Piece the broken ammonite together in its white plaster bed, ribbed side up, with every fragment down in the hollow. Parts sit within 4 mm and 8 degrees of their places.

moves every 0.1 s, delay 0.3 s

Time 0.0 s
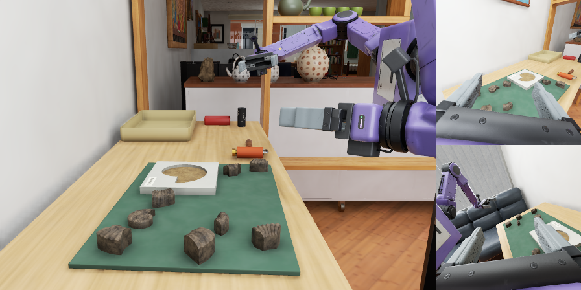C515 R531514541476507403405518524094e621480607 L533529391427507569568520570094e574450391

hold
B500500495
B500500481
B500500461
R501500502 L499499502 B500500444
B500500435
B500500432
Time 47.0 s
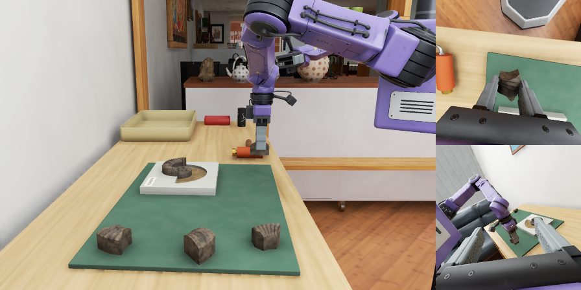C515 R555514570449507414416518551094e661480607 L533572511500600500496500400039e526483435

L467491495500449500500
L467496495500449500500
L467499495500449500500
L468500495500449500500
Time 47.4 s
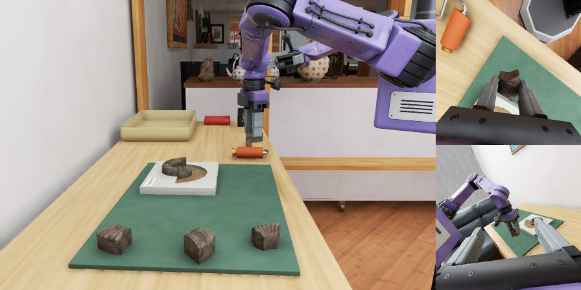C515 R555514571449507414416518551094e661480607 L526563510501600501545500411039e527480431

L468500495500450500500
L469500495500450500500
L468500494500449500500
L468500494500449501500
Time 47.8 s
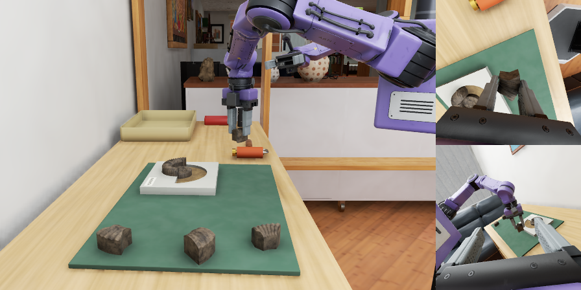C515 R555514571449507414416518551094e661480607 L516563509501600501585500447039e527481430

L467499494500449501500
L467499495500449500500
L465499495500450500500
L463500495500450500500
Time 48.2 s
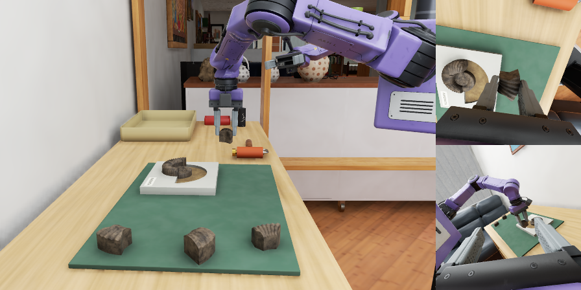C515 R555514571449507414416518551094e661480607 L506563507500600501600500499039e526482429

L461502494500451500500
L460511493500456500500
L462522493500463500500
L472533495500475501500
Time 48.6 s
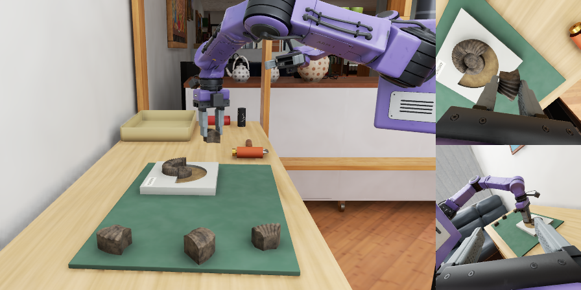C515 R555514570449507414416518551094e661480607 L495563506500600500586500551039e526484431

L483541498
L493540499
L498535500
L500522500
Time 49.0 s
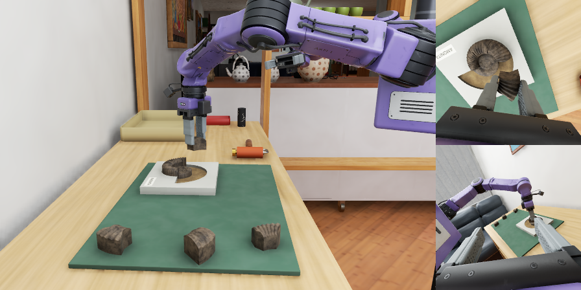C515 R555514570449507414416518552094e661480607 L484570504500600500561500580039e524489434

L501512500500500500500
hold
hold
hold
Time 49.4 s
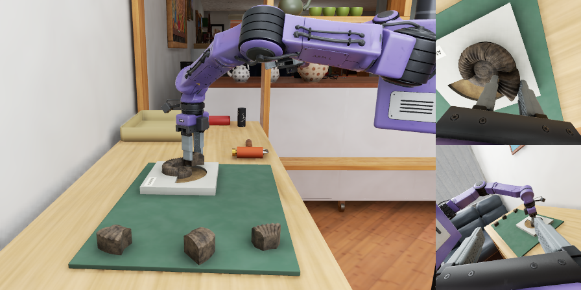C515 R555514571449507414416518551094e661480607 L483580504500600500559500581039e523495436

hold
L498500500500496500500
L495501500500493500500
L494502500500491500500
L496504499500493500500
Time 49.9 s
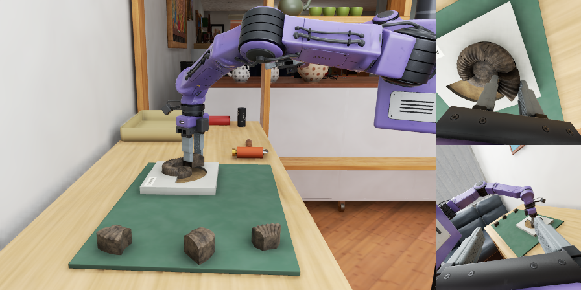C515 R555514570449507414416518551094e661480607 L483581504500600500558500581039e523495436

L498505499
L499506500
L500506500
L500505500
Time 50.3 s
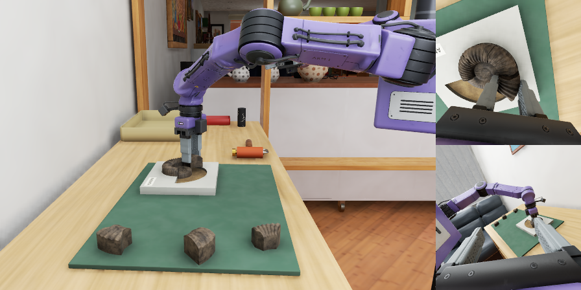C515 R555514571449507414416518551094e661480607 L481582504500600500552500586039e523496437

L500504500
hold
hold
hold
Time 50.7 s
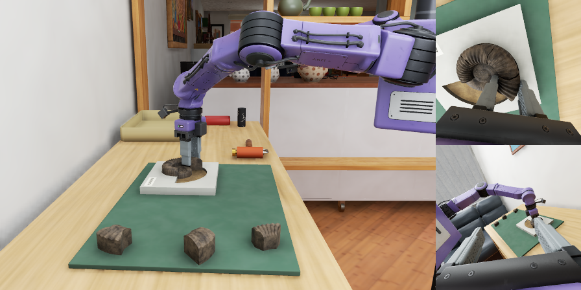C515 R555514571449507414416518551094e661480607 L481584504500600500551500586039e523497438

L500500500500500500510
L501500500500500500508
hold
hold
hold
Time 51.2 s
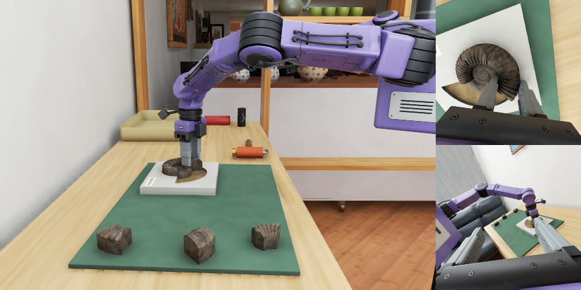C515 R555514570449507414416518551094e661480607 L481584504500600500551500586040e523498438

L500491499
L500479497
L505469487500498500500
L513465472500496500516
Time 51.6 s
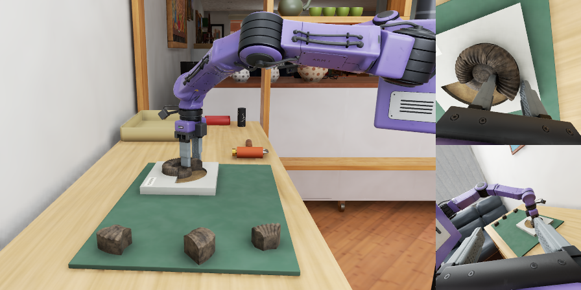C515 R555514570449507414416518551094e661480607 L481584504500600500551500586047e523498438

L522471454500493500500
L528481439500490500500
L532491430500487499500
L535497427500485499500
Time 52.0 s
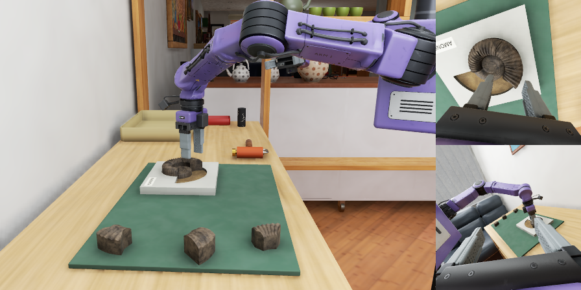C515 R555514571449507414416518551094e661480607 L483576499499600500549500587063e523493433

L536500426500484499500
L536501426499483499500
L536501426499482499500
L536501426499482499500
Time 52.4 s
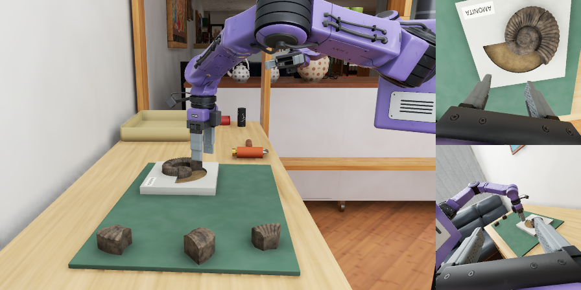C515 R555514570449507414416518551094e661480607 L492572478499600501537500593063e528489411

L537502427500481499500
L537502428500482499500
L537503429500482499500e579586451
L537503429499482499500
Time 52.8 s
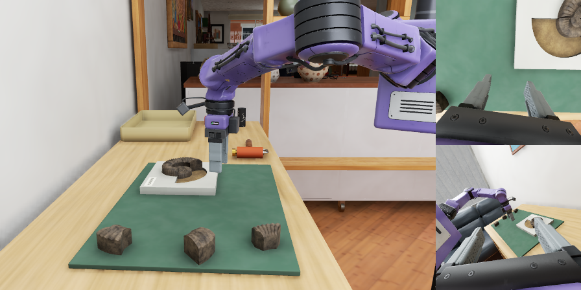C515 R555514571449507414416518551094e661480607 L503572455499600500519500598063e540494387

L536502427499482499500
L536501425498483499500
L533502428498485499500
L530503433498488499500
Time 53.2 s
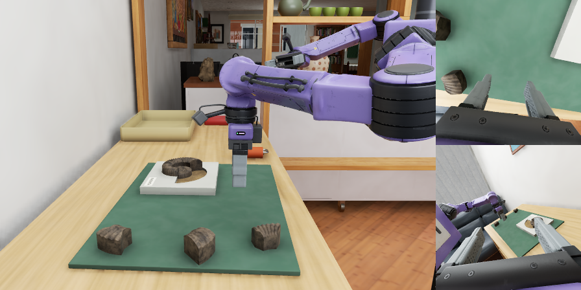C515 R555514570449507414416518551094e661480607 L513572434499600502501498600063e563519369

L521508444498490499500
L511513455498493499500
L503514470499495499500
L500510483
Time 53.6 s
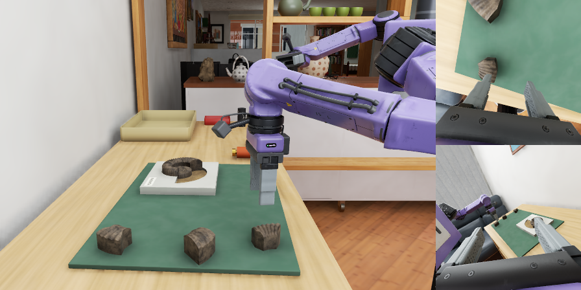C515 R555514570449507414416518551094e661480607 L523573413499600501485498599063e589529364

hold
hold
hold
L500513500
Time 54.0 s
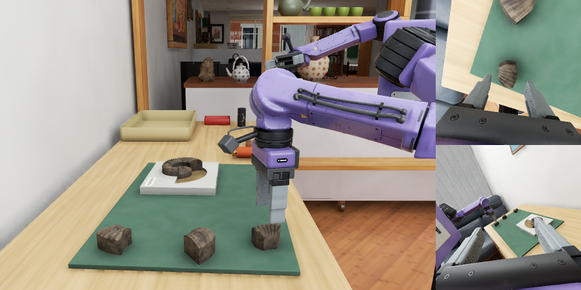C515 R555514570449507414416518551094e661480607 L525576403500600501480499598063e599530364

L500525500
L500532500
L500530499
L500520500
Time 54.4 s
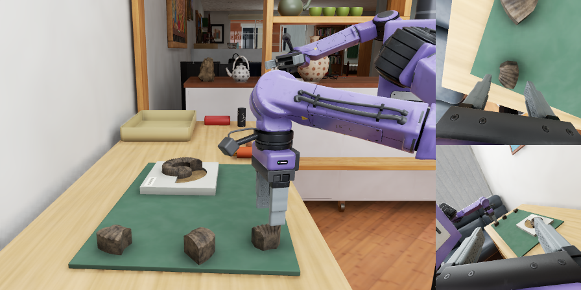C515 R555514570449507414416518551094e661480607 L525578403500600500480500598063e599531365

L500511500
hold
hold
hold
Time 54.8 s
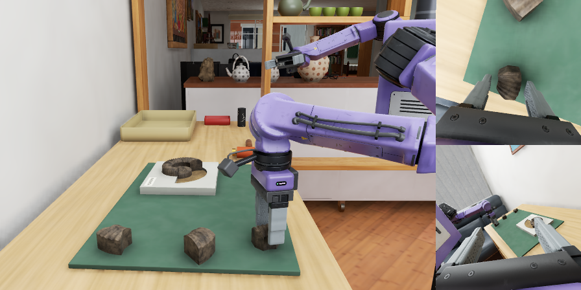C515 R555514570449507414416518551094e661480607 L525587403500600500480500598063e600533366

L500500500499500500460
L500500500499500500460
L500500500500500500460
L500500500500500500490
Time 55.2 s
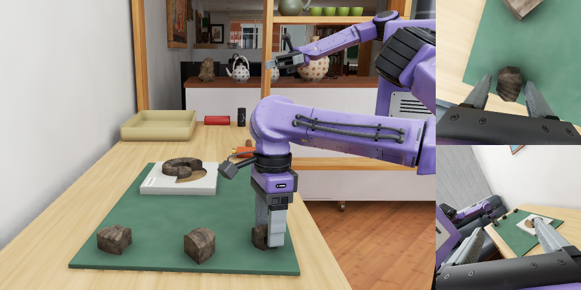C515 R555514570449507414416518551094e661480607 L525587403500600500480500598062e600533366

L500500500500500500490
L500500500500500500490
hold
hold
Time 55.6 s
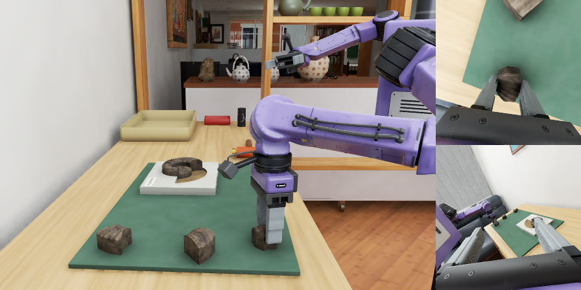C515 R555514570449507414416518551094e661480607 L525587403500600500480500598042e600533366

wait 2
L500488500
L500475500
L500457500500503500500
L500444503500506500500
L495439514500514500500
L489442528500521500500
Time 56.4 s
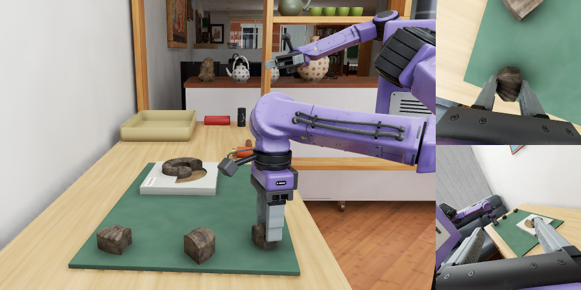C515 R555514570449507414416518551094e661480607 L524585403500600500480500598042e600533365

L482459546500528500500
L476477559500532500500
L474491566500535500500
L473497569500537500500
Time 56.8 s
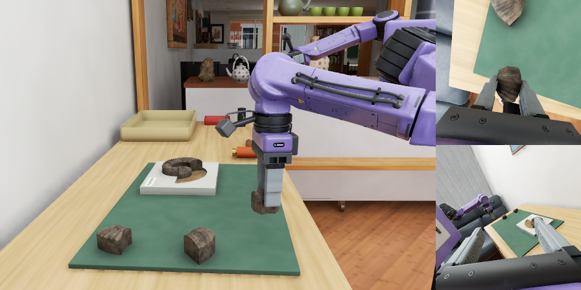C515 R555514570449507414416518551094e661480607 L523568406500600500491500600042e595526363

L473499569500538500500
L473499568501539500500
L473499567501540500500
L473499567501540501500
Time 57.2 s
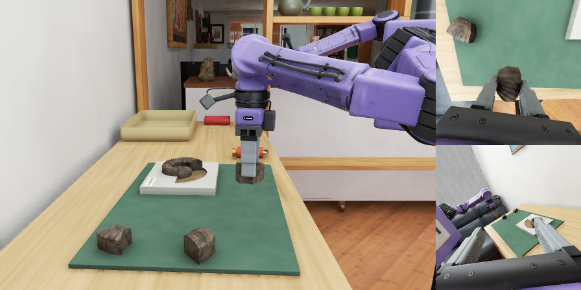C515 R555514570449507414416518552094e661480607 L516562424500600500526500597042e573519365

L472500568501540501500
L472500569501540501500
L472500570501539500500
L472500571501538500500
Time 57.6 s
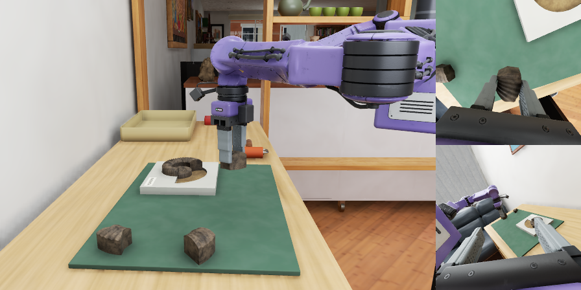C515 R555514570449507414416518552094e661480607 L508562445501600499564500577042e552506374

L471499573501535500500
L471501573501532501500
L473511569501527501500
L476524560502521501500
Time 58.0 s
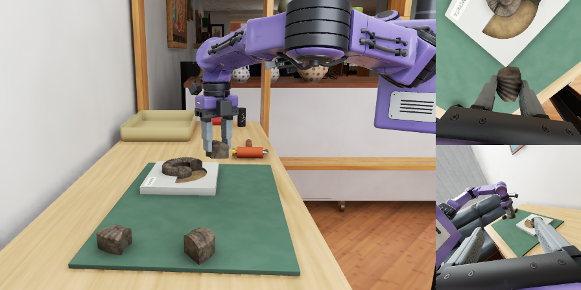C515 R555514570449507414416518552094e661480607 L499562466501600499590500544042e536493393

L483537541502514501500
L489545523
L495544508501503501500
L498537501
